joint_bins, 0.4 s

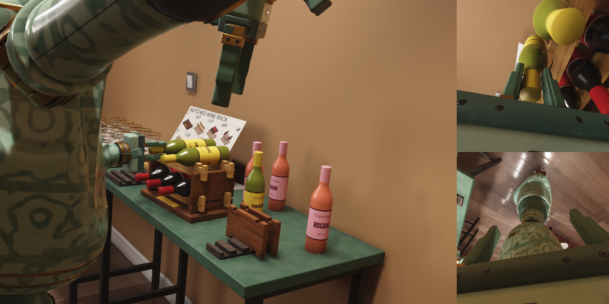R joints 139 71 -98 130 -94 127 -132, 277 -268 451, -9 12 -99, -48 -88 -6, 110. L joints 43 89 -106 113 -33 -98 90, 361 537 194, 94 35 3, 2 1 -100, 29. Torso joints 376. Base. Camera 69 -852 495, 34 92 -20, 94 -33 9

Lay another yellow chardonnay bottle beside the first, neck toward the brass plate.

128 128 128 128 128 128 128 255 125 122 127 121 130 124 133 0 128 128 128 128
